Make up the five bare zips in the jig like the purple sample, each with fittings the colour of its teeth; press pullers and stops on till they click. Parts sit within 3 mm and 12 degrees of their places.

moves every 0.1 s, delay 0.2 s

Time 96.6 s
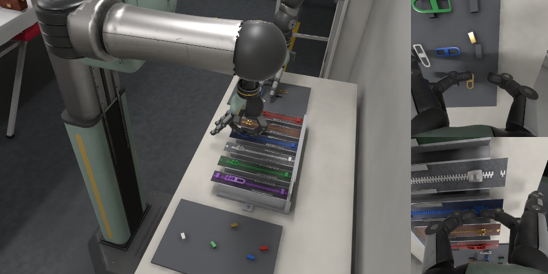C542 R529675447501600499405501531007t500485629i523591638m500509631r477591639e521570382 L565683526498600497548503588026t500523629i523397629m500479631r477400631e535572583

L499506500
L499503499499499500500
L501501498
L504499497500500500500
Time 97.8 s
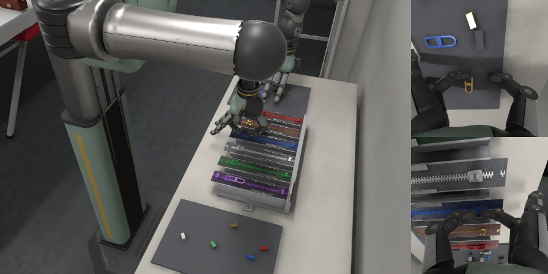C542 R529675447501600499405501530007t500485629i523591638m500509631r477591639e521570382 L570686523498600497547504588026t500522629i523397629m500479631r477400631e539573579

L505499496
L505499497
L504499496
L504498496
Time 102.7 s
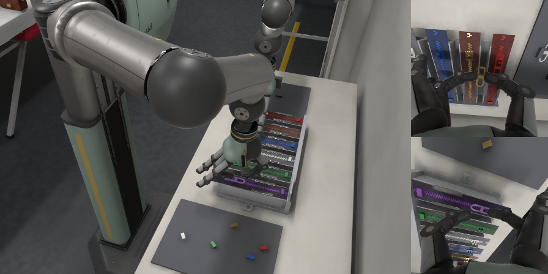C542 R521670397498600500401498488027t500477629i523600632m500521631r477598633e495561343 L541669463499600495533505594010t500517629i523409637m500489631r477410638e561568532

R493517461499490500500e472518482 L498504498
R494522476499494500500
R497519487499497500500 L500500502
R499512495499499500500r500504496
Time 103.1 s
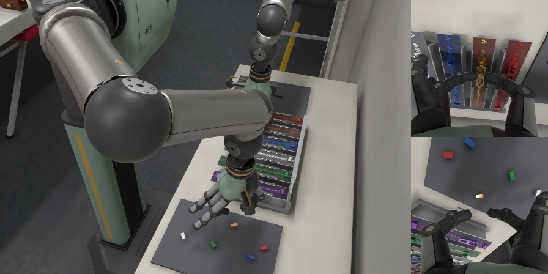C542 R517678376497600499405497470027t500477629i523600632m500521631r477598633e477566330 L538671459499600495532505595010t500517629i523409637m500489631r477410638e562571526

R499506501
R500501502
R500499501500500500500
Rr500504496
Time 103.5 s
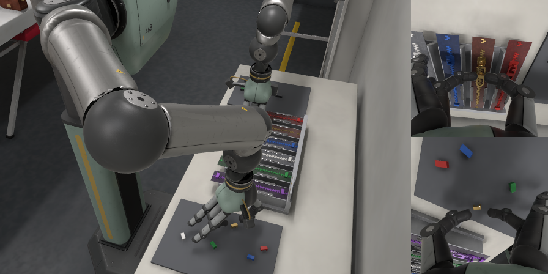C542 R517682374497600499405497469027t500477629i523600632m500521631r477598633e477568330 L538671459499600494532506595010t500517629i523409637m500489631r477410638e562571526

hold
hold
R499499502
R499499503r500504496 L499500503
R500499503
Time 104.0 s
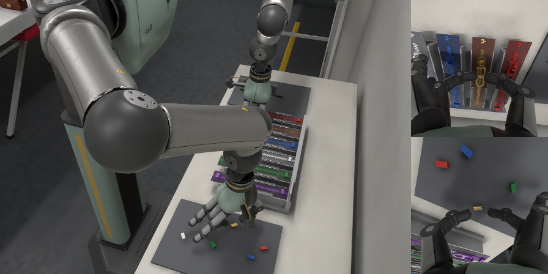C542 R517681374497600499405497469027t500477629i523600632m500521631r477598634e477568330 L538671459499600494532506595010t500517629i523409637m500489631r477410638e562571526

hold
hold
Rr500504496
R499500501500499500500 L499500500
R498504501500497500500 L500503499
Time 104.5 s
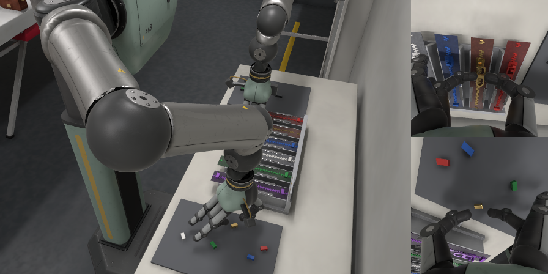C542 R518681375497600499405497469027t500477629i523600632m500521631r477597634e478568330 L538672459499600494532506595010t500517629i523409637m500489631r477410638e562571527

R498507500500497500500t500503500i500503498m500496500r500505495 L500505499
R499508500t500505500m500494500 L499505499
R500506501e500510499 L499504500
R499504501t500504500m500494500e497511498 L499504501
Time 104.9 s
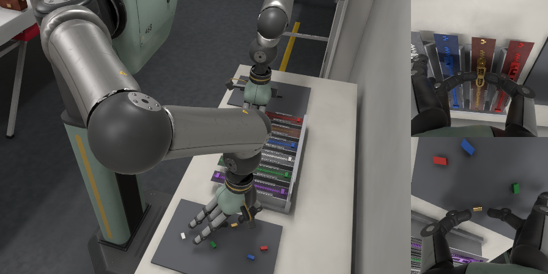C542 R517684375497600499406496466024t500478629i523601631m500520631r477597634e478569331 L538673459499600495532506595010t500517629i523409637m500489631r477410638e562572526

Rt500503500m500494500e498507499 L499504501e500500498
Rt500503500m500494500 L499503501
Rt500504500m500494500 L500502501
Rt500499499m500499499
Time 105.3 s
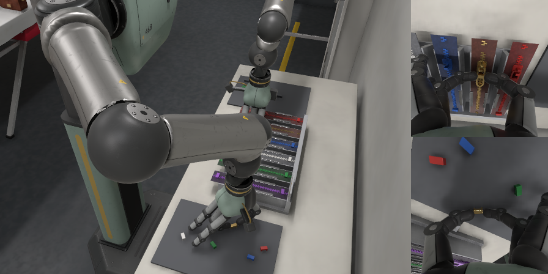C542 R517685375497600499406496466013t500482629i523602629m500512631r477598634e477573330 L538675459499600495532506595010t500517629i523409637m500489631r477410638e562573525

R500499501t500501498i500498502m500496497r500504497
R500498501i500494505r500502499
Rt500502499r500499500
R499498501i500495504m500497499
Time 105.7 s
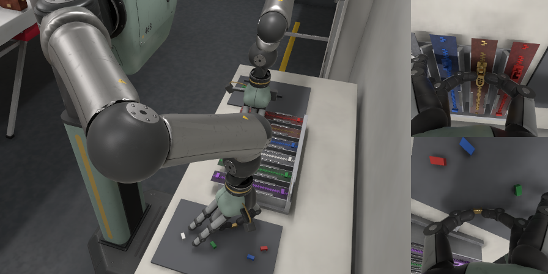C542 R517685375497600499406496466010t500483629i523602630m500510630r477599633e477573330 L538676459499600494532506595010t500517629i523409637m500489631r477410638e562573525

R499498501i500495504r500498501
Ri500495504
R500498501
hold
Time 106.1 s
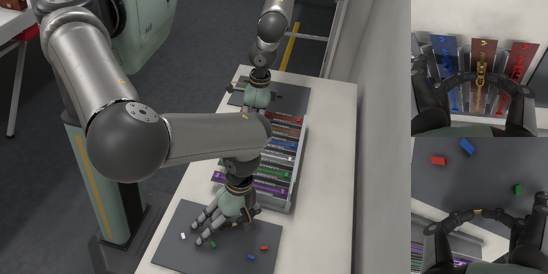C542 R517685375497600499406497466010t500483629i523595635m500510631r477593637e477573330 L538676459499600494532506595010t500517629i523409637m500489631r477410638e562573525

hold
R499499501i500501499r500504497
hold
R499497501 Lt500499499m500502499
R499493501i500499501 L499499501t500499500m500501500
R500488501 Lt500501500m500499500
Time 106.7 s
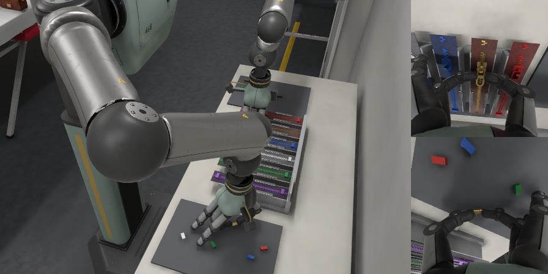C542 R517685375497600499406496466010t500483629i523593637m500510631r477592638e477573330 L538676459499600494532506595010t500517629i523409637m500489631r477410638e562573525

R500483503500499500500 L499498501
R503477509500497500500i500501499 L499496501t500502500m500498500
R511472519499494500500 L499492501t500503500i500497498m500495500r500497498
R519474530499490501500 L500489504500502499500t500506500i500493495m500492500r500492495
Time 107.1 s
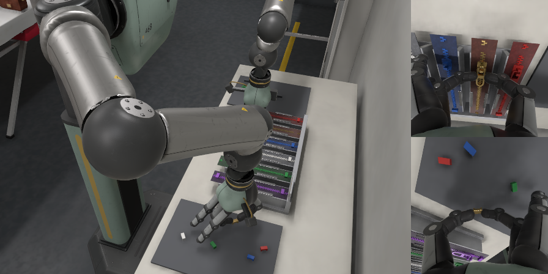C542 R518680375497600499406497466010t500483629i523592638m500510631r477593637e476570330 L538675459499600495532506595011t500517629i523409637m500489631r477410638e562573525

R526482540500486501500i500499500 L500486509499506499500t500506500i500492495m500492500r500491494
R530490547500484501500e547493534 L499486519499513498500t500504500i500493495r500493494
R531496550499484501500i500498501e550495542 L498488533498522496500t500501500i500495496r500496496
R531498550499484501500 L497491546497530495500r500497497
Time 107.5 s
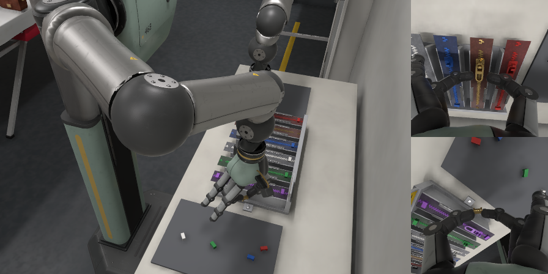C542 R526670387497600498412496452010t500483629i523593637m500510631r477593637e487565336 L538671460500600494535506593023t500522629i523403634m500482631r477402633e562570528

R531499549499484501500 L496495553495536495500i500496497
R529499546500484500500 L496498553494537495500r500496496
R527499544500485500500 L497499550494535495500i500498498e459505578
R526499542500486500500 L496500548494534496500r500496496e449506575
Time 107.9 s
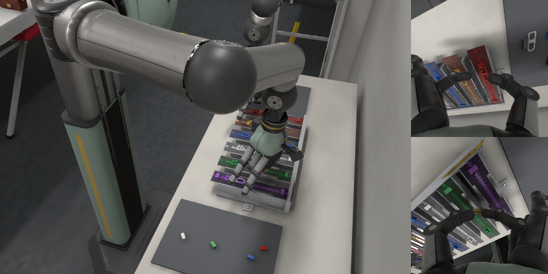C542 R540669408495600496427493432010t500483629i523591638m500510631r477593637e508564356 L538667478503599489572506569027t500523628i523400631m500479631r477401633e556567551

R526499540500486500500 L496500547494534498500r500496496e439509571
R525499538499486499500 L497500546493533498500e435509560
R526500539499486499500 L498505545493533499500e437510545
R526500539500487500500 L498511544493532500500r500496496
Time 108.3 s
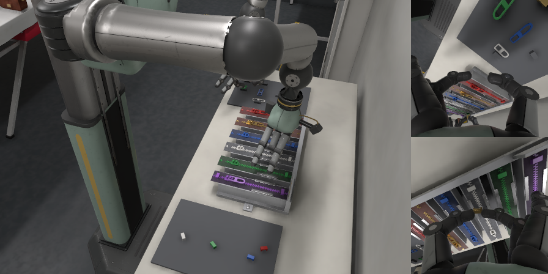C542 R552669427495600494444493418010t500483629i523591638m500510631r477593637e519565376 L537667500501598478597505524027t500523629i523398629m500479631r477402633e534570584

R524502535500488500500 L499518538494528500500
R520505530500489500500 L499525527496520500500r500494494
R514507521500492499500 L499524515498512500500
R508507511500496499500 L499517506
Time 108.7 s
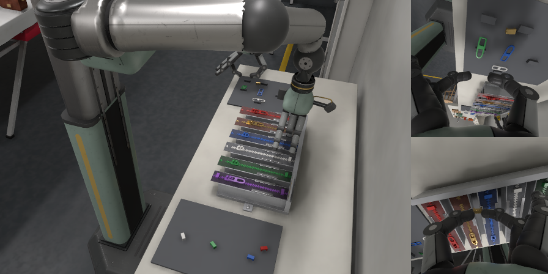C542 R563670445496600492462491408010t500483629i523591638m500510631r477593637e524566397 L536672519489595470597504477027t500523629i523398629m500479631r477402633e510575600

R502505504500498499500 L498509501r500496496
L498503499
hold
hold
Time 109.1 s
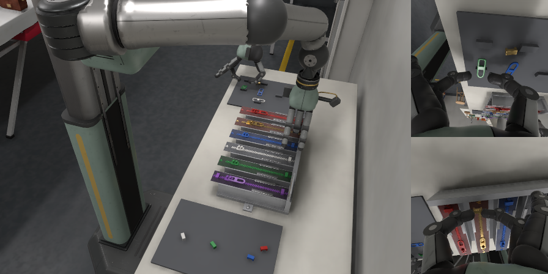C542 R568673451497600492470491405010t500483629i523591638m500510631r477593637e525568407 L536681523486594470594504467027t500523629i523398629m500479631r477401632e511576599

hold
L499499500500501500500r500496496
hold
R498500497 L499499499
